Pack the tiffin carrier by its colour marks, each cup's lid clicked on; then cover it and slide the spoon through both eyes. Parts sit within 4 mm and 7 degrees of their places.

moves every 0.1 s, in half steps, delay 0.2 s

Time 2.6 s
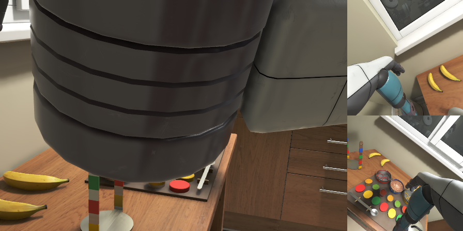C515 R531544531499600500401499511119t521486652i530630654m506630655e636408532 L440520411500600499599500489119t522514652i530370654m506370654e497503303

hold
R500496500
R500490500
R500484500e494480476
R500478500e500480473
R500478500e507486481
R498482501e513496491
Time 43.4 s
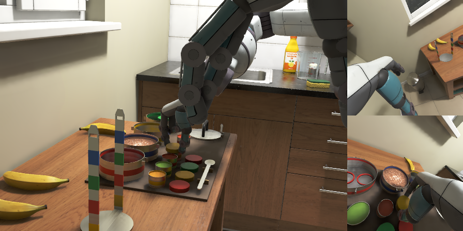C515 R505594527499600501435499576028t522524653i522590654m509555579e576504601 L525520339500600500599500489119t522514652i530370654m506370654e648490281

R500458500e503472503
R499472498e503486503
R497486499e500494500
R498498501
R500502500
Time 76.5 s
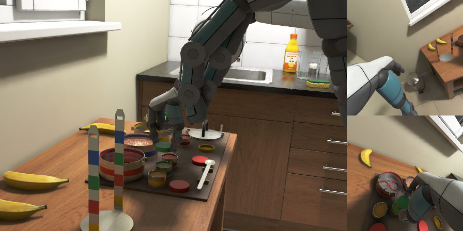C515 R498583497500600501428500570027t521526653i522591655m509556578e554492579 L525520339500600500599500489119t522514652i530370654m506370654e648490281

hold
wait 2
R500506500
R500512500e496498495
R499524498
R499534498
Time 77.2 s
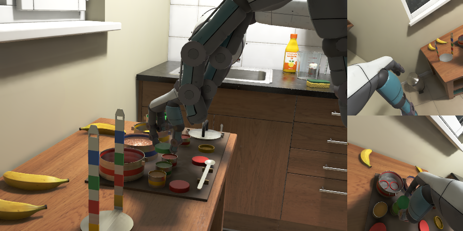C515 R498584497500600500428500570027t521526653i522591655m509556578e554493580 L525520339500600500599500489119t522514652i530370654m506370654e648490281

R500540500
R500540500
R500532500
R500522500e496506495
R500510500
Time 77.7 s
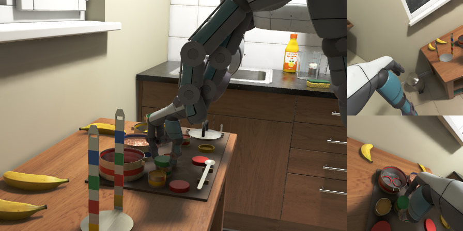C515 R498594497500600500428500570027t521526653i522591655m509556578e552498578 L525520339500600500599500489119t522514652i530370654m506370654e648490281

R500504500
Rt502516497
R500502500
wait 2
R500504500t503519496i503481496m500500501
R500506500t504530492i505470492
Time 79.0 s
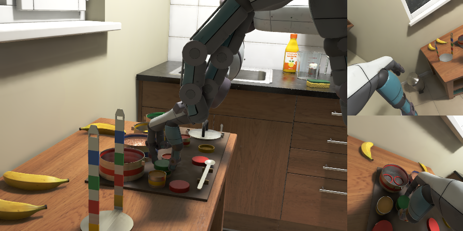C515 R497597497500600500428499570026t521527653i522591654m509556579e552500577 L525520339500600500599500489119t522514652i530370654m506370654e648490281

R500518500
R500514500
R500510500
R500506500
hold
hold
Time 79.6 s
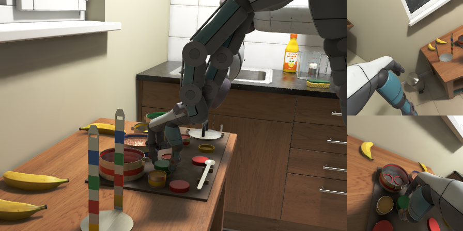C515 R497597497500600500428500570026t522527653i522591654m509556578e552500577 L525520339500600500599500489119t522514652i530370654m506370654e648490281

R503508501494498506500t502532491i505467491
R504508505484498516500t502525494i504474494
R507508508472500525500t502518496i503480496m500500499e547520555
R509510510463500535500t501513498i502485498e567534571
R509510510461500535500t501510498i502488498e573544571
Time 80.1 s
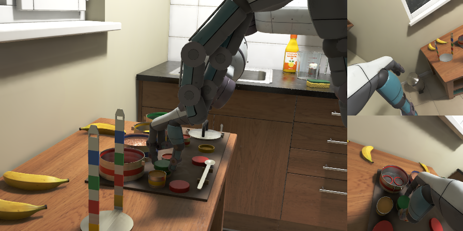C515 R498597497489599490428499570027t521526653i522591655m509556578e557502584 L525520339500600500599500489119t522514652i530370654m506370654e648490281

R509512508467500529500t500509499i501490499m500500501e564544557
R508512504479500519500t499503500i500496500e542532535
R504510501488500510500m500499503
R502510499m500499504
Rm500499505
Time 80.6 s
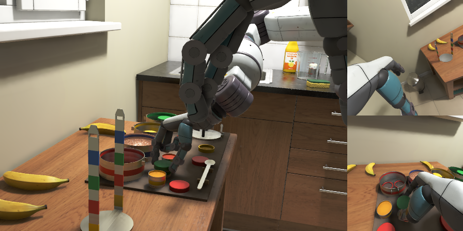C515 R498598498467589467428499570028t522525653i522592655m509556579e571510596 L525520339500600500599500489119t522514652i530370654m506370654e648490281

hold
hold
R500494500t500508499i501491499m500500502
R500482500t500514497i502485497m499500500
R501458502t501518496i503482496m500500497e507476508
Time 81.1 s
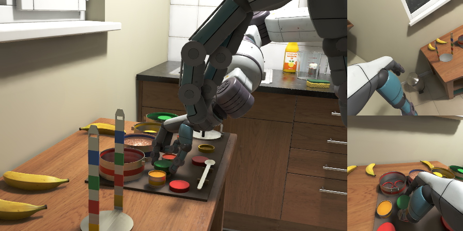C515 R498598498467588467428499570028t521525653i522592655m509555584e571511597 L525520339500600500599500489119t522514652i530370654m506370654e648490281

R500438506500498500500e512462513
R499428523500496500500t502518497m500500496e531456526
R495432545502492499500i502483497m500501497e553454542
R494446575502488499500e583462558
R495462598499484498500e609470566
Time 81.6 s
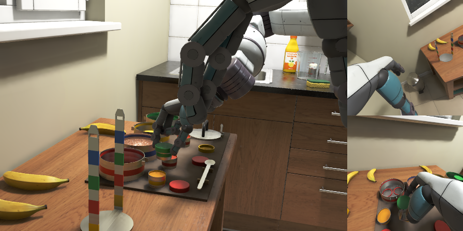C515 R498582503468589466426499567027t521525653i522590655m509555580e578501603 L525520339500600500599500489119t522514652i530370654m506370654e648490281

R492476616499482498500e621478565
R492486622502480499500e620490554
R492494622502480499500e615498545
R492496622502482499500e606502536
R493498624502482499500e595498529
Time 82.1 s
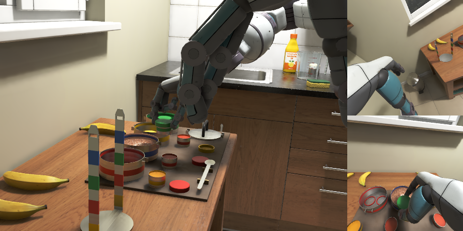C515 R497576533476589463416500554027t521526653i522591655m509556579e609496619 L525520339500600500599500489119t522514652i530370654m506370654e648490281

R493500624502480499500e582500520
R492500622502480499500e567504514
R492500622502480499500e554502510
R494504619502482499500
R492506616502482499500
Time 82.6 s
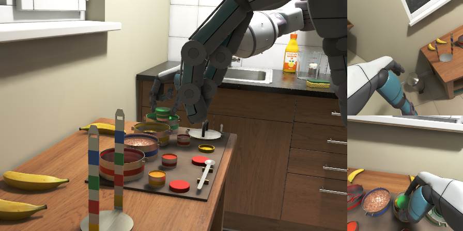C515 R495576566484590460407500537027t521526653i522591655m509556579e629496624 L525520339500600500599500489119t522514652i530370654m506370654e648490281

R493514603502484499500
R494518588502486499500
R496520562502490499500
R499518536503494501500
R500514515
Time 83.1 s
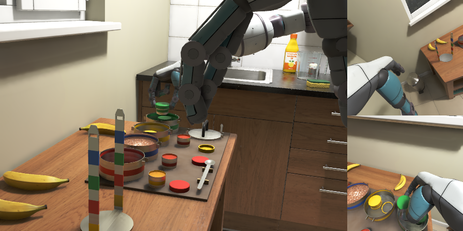C515 R494580592490591459403500524027t521526653i522591655m509556579e633498624 L525520339500600500599500489119t522514652i530370654m506370654e648490281

R499508504
hold
hold
hold
hold
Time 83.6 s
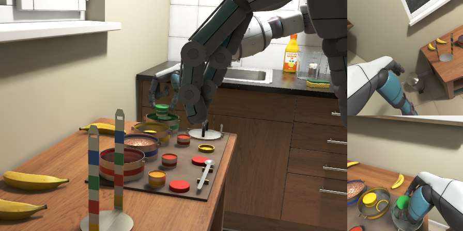C515 R494582594490591460403499523027t521526653i522591655m509556579e632499624 L525520339500600500599500489119t522514652i530370654m506370654e648490281

hold
R499500498
R498504494
R497512490499498498500
R498522488t503518497
R499534490500500500500
R498542492
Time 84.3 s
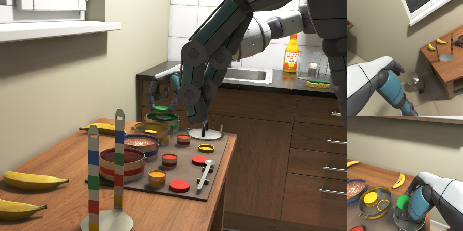C515 R493584592491591459402500522027t521526653i522591655m509556579e631499624 L525520339500600500599500489119t522514652i530370654m506370654e648490281

R499540496
R500534500
R501526502
R502518499
R500510500
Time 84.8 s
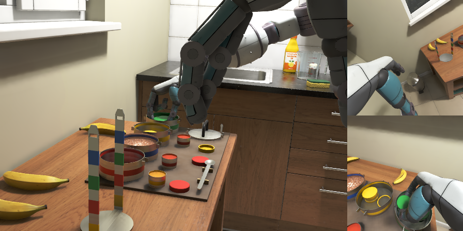C515 R493594591490591459403500522027t522526653i522591655m509556579e627501623 L525520339500600500599499489119t522514652i530370654m506370654e648490281

R500504500
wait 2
Rt501513498i502486498
R500500500t500504499i500495499
R501500504t500499500i500501500
R502498508
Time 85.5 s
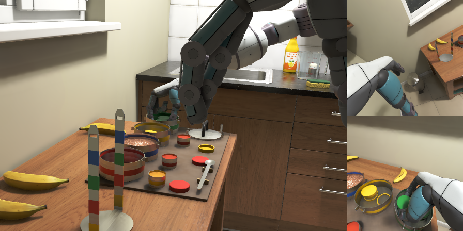C515 R493596591490591460403500522027t522526653i522591655m509556579e627501623 L525520339500600500599500489119t522514652i530370654m506370654e648490281

R504494513t500499500i500501500
R504488518
R503476516t500498500i500502500
R502466512
R502470508i500501500m500499503
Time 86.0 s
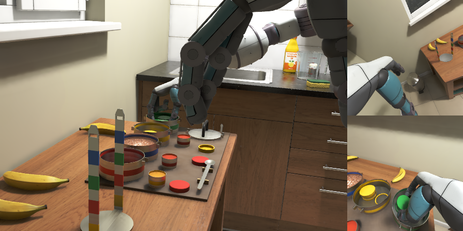C515 R494594594490591460403500522030t522523654i522593655m509556579e628501623 L525520339500600500599500489119t522514652i530370654m506370654e648490281

R501480504i500499500m500500507
R500488500m500500507
Rt499500500m500500508
R500500500m500499506
Rm500499505
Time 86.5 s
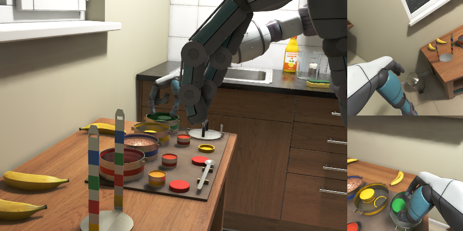C515 R494588596490591460403500522032t522522654i522594655m509555586e631500624 L525520339500600500599500489119t522514652i530370654m506370654e648490281

Rt500501500m500500503
R502496493500498500500
R507492481502494499500
R518490457508488500500
R526490431512482498500t500499500i500501500
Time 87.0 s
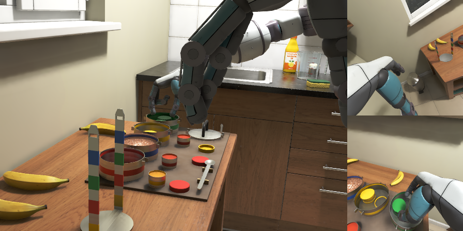C515 R495587595491591460402500521031t521523654i522594655m509554592e632500624 L525520339500600500599499489119t522514652i530370654m506370654e648490281

R536492407516476497500t500496500i500503500e503490501
R543496390518472498500e500492500
R545496383519470500500e494492500
R547498382518468498500
R547496382517468501500
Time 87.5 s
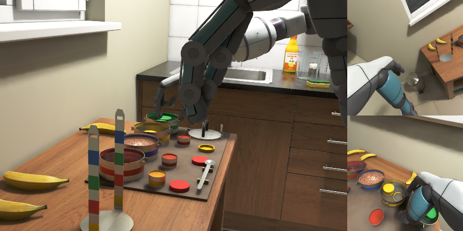C515 R504586572499596472400499501035t521520654i522596655m509555593e633499624 L525520339501600500599499489119t522514652i530370654m506370654e648490281

R549498382517468501500
R549498382518468503500
R547498384516470503500e453488492
R543500396514472504500
R536502413512476505500
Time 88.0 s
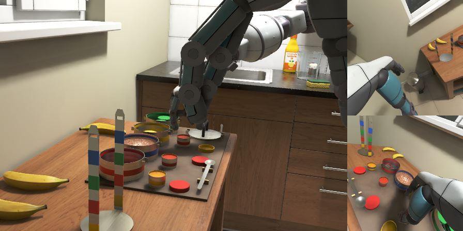C515 R516585544502599489403499474036t521519654i522596655m509555593e627498623 L525520339500600499599499489119t522514652i530370654m506370654e648490281

R527508439509484503500
R516510464504490501500
R505506484
R501506496
R500504500500500500500
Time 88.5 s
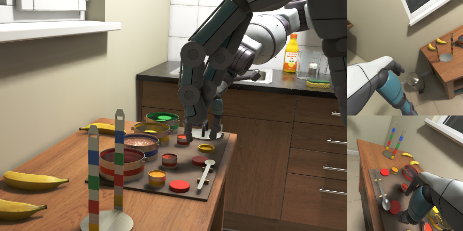C515 R524587523500600500410500456036t521519654i522596655m509555593e615497621 L525520339500600500599499489119t522514652i530370654m506370654e648490281

hold
hold
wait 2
R502502499
R503508497
R503520495
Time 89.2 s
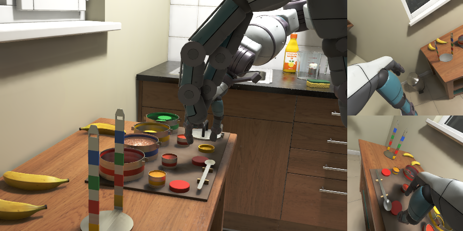C515 R524587523500600500410500456036t521519654i522596655m509555593e615497621 L525520339500600500599500489119t522514652i530370654m506370654e648490281

R503530495
R501542497e486510496
R501552497e482510495
R500548500
R501538502
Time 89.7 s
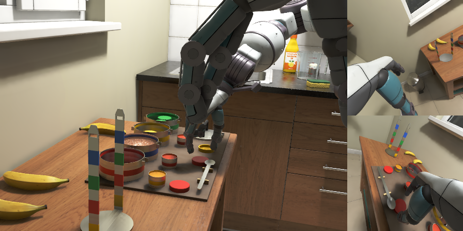C515 R525597522500600500410500456036t521519654i522597655m509555593e612500620 L525520339500600500599500489119t522514652i530370654m506370654e648490281

R500520500
R502510499t500503500i500497500
R500504500t500506500i500494500
Rt500506500
Rt500505500i501494500
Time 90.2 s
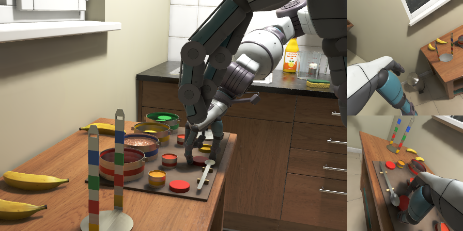C515 R525602522500600500410500456033t521522654i522595655m509555593e610502619 L525520339500600500599500489119t522514652i530370654m506370654e648490281

Rt500504500i501493500
Rt500502499i501495499
Rt500507498i501489498m500500497
Rt501513497i502484497m500499496
Rt501515497i502484497
Ri502484497m500500496
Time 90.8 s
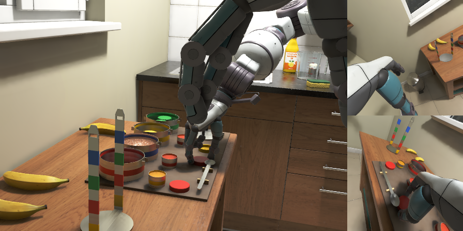C515 R525602522499600500410499456027t521525653i522592655m509555591e610502619 L525520339500600500599500489119t522514652i530370654m506370654e648490281

Rm500500496
Rt501514498m500500496
Rm500500496
hold
R497500503m500500496
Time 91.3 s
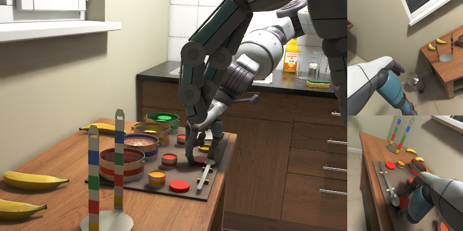C515 R525602522500600500410499456026t522526653i522592655m509554585e610502619 L525520339500600500599500489119t522514652i530370654m506370654e648490281

R494498508
R489498512
R488496514t501515497m500501498
R492490509
R496480508
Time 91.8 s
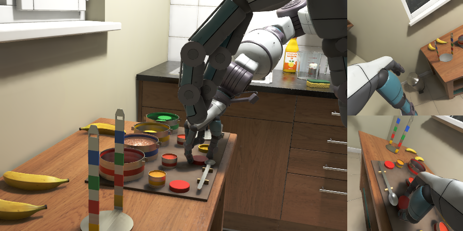C515 R524602524500600500410500456026t521526653i522591655m509554580e611502619 L525520339500600500599500489119t522514652i530370654m506370654e648490281

R493466519500498500500
R490456535500494500500
R483452560500490500500
R477452579500488500500
R472454591500488500500
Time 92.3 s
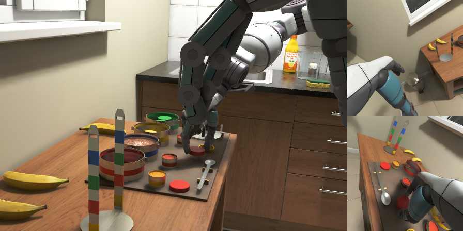C515 R522595529500600500411500454027t521526653i522591655m509555579e616499621 L525520339500600500599500489119t522514652i530370654m506370654e648490281

R473460594500488500500
R475472586500488500500
R480482569500490500500
R485492547502492499500
R491500526
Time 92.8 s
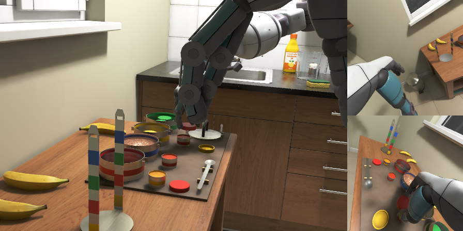C515 R515584552499600499417499444027t521526653i522591655m509555579e629497624 L525520339500600500599500489119t522514652i530370654m506370654e648490281

R497504509
R501506502
hold
hold
hold
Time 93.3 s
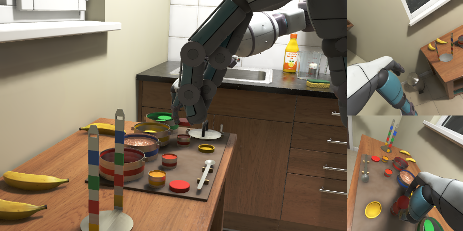C515 R513583559499600500419500441027t521526653i522591655m509555579e630497624 L525520339500600500599500489119t522514652i530370654m506370654e648490281

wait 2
R500504500
R500512500
R502524499
R502534499
R500540500
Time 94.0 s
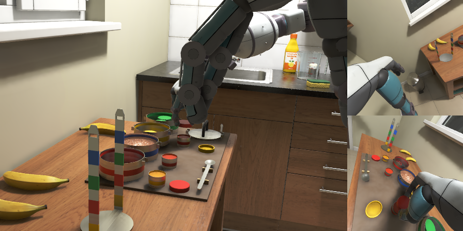C515 R513585559500600500419500441027t521526653i522591655m509555579e629497624 L525520339500600500599500489119t522514652i530370654m506370654e648490281

R500540500
R500530500
R502520499
R500512500
R500508500
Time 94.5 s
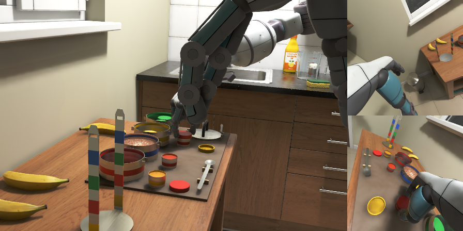C515 R513595559500600500419500441027t521526653i522591655m509555579e626499623 L525520339500600500599499489119t522514652i530370654m506370654e648490281

hold
hold
R500502500t502519496i502481496m500501500
R500504500t504530492i505470492m500500501
R500510500t504534490i505466490
R500514500t504535490i506465490
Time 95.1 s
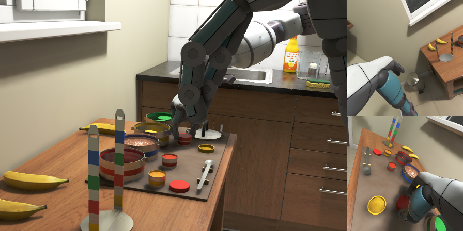C515 R513596559499600500419500441027t522526653i522591654m509556579e626500623 L525520339500600500599500489119t522514652i530370654m506370654e648490281

R500518500m500501499
R500522500
R501524502
hold
R500518500499498498500
